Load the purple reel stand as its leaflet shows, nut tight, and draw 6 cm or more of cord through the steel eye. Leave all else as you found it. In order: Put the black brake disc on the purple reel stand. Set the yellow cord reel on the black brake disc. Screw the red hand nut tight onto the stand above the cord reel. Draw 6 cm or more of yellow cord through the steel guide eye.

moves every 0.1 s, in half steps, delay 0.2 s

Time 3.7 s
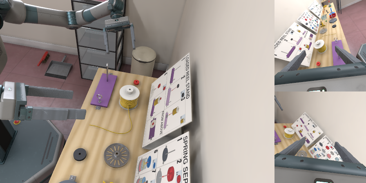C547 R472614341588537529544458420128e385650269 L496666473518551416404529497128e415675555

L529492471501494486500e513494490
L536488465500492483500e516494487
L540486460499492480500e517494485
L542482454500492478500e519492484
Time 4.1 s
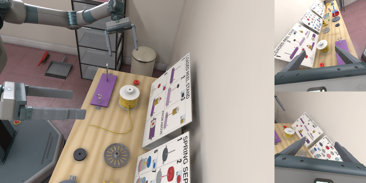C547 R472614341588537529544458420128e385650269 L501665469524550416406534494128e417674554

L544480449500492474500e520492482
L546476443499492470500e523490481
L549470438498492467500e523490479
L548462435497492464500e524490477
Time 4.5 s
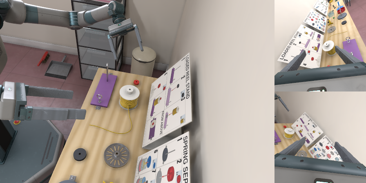C547 R472614341588537529544458420128e385650269 L507663462531547417411544491128e420673552

L545456430499492461500e525488475
L541450424497494458500e527486474
L533444416497496454500e528484473
L527436412494498450500e528484473
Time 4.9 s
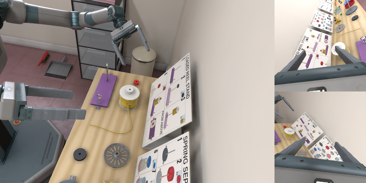C547 R472614341588537529544458420128e385650269 L516657450545538419423562487128e423671548

L516428405493500448500e529482471
L503422400493502443500e530480469
L488414394491504441500e530478467
L473410390490508438500e531478465
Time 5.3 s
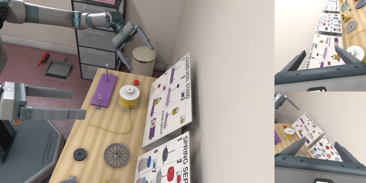C547 R472614341588537529544458420128e385650269 L521647436554522419442580484128e428668544

L451406386488514437500e532476463
L432406385487518435500e532474463
L410406385487522430500e531470465
L386408386484524427500e531466465
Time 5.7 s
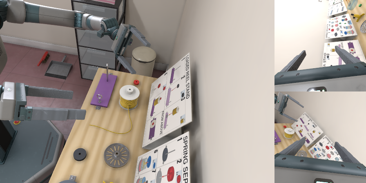C547 R472614341588537529544458420128e385650269 L517633418554500416472594482128e433664539

L366412393484528422500e529466464
L341416402485532414500e529462466
L322426416487532404500e528458468
L314434437487528393500e526460467
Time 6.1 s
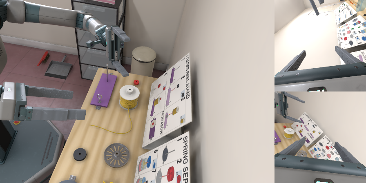C547 R472614341588537529544458420128e385650269 L500619399537474411509597475128e437661533

L321448458487522383500e521464474
L332464478487514376500e518468477
L351484490487506372500e514476480
L370500497485502371500e513484479
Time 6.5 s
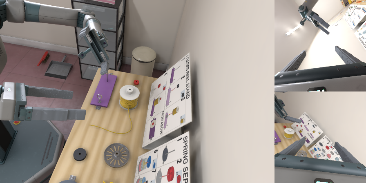C547 R472614341588537529544458420128e385650269 L472608389502456410557574465128e441656528

L384516499483500375500
L392528496484500377500
L399542490485502382500e515486467
L403554483485508386500e516490459
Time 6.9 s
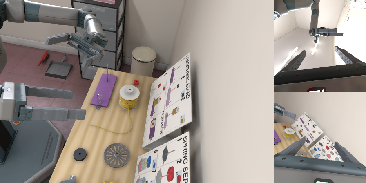C547 R472614341588537529544458420128e385650269 L451609388470459414590517461128e443653525

L408566476487512392500e518492449
L412574471492516396500e520490439
L421582466495518399500e520484439
L431590464500520403500e520482433
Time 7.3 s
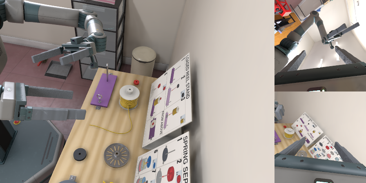C547 R472614341588537529544458420128e385650269 L436617384447479418581458458128e446651519

L442594462502522408500e520480428
L457596461503522411500e519482421
L473594461504522413500e516480422
L487592462506520414500e513480423
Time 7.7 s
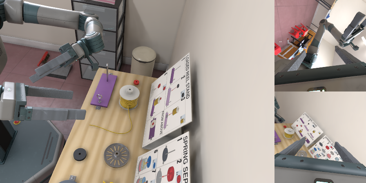C547 R472614341588537529543458420128e385650269 L425632378434510425543423452128e449649509

L501588464509518418500e511480425
L517580464509516419500e509476428
L529572464509514424500e507476429
L540564464510512426500e505478429
